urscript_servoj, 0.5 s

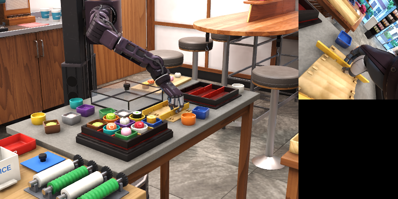R joints 88 80 -118 87 54 -35 62, 466 -506 27, 0 0 -100, 87 -49 0, 15, tips 13 25 104, 20 53 105, 5 53 105, -8 34 55, -18 33 50. Torso joints 661. Base. Camera 628 -2088 607, -16 93 -32, 99 17 -1
servoj([1.5396, 1.4015, -2.0606, 1.5110, 0.9387, -0.6056, 1.0800])
rq_move(206)
set_thumb([0.013, 0.025, 0.104])
set_index([0.020, 0.053, 0.105])
set_middle([0.005, 0.053, 0.105])
set_ring([-0.008, 0.034, 0.055])
set_little([-0.018, 0.033, 0.050])
set_torso([0.661])
set_base([0.000, 0.000, 0.0000])

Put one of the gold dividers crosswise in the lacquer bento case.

servoj([1.5406, 1.4023, -2.0603, 1.5122, 0.9390, -0.6065, 1.0794])
rq_move(248)
set_thumb([0.013, 0.031, 0.104])
set_index([0.020, 0.045, 0.105])
set_middle([0.005, 0.046, 0.105])
set_little([-0.017, 0.033, 0.050])
set_base([0.000, 0.000, 0.0001])
